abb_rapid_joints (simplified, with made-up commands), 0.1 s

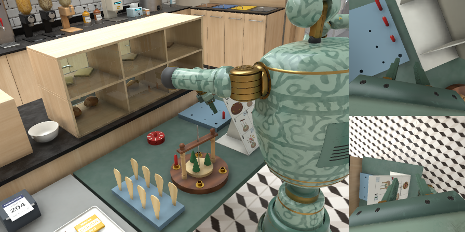R joints 132 66 -118 125 -127 95 -111, 452 -318 347, 39 -11 -92, -61 -78 -17, 46. L joints 88 38 -105 82 125 -63 -42, 526 158 135, 0 -41 -91, -100 5 -3, 38. Torso joints 369. Base. Camera -751 676 853, 85 -21 -48, -27 -96 -7
T_ROB_R: MoveAbsJ [131.8,66.1,-117.9,125.3,-126.6,94.9,-110.6], v10, fine, tool0;
T_ROB_R: g_MoveTo 45.7;
T_ROB_L: MoveAbsJ [87.9,38.4,-105.0,81.8,124.7,-62.8,-41.8], v10, fine, tool0;
T_ROB_L: g_MoveTo 38.4;
Set_torso [368.7];
Set_base [0.0,0.0,0.0];

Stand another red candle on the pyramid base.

T_ROB_R: MoveAbsJ [131.9,66.1,-117.8,125.3,-126.5,95.0,-110.7], v10, fine, tool0;
T_ROB_L: MoveAbsJ [87.3,32.7,-106.2,76.3,123.5,-55.7,-35.7], v300, fine, tool0;
Set_torso [367.9];
Set_base [0.0,0.2,0.0];
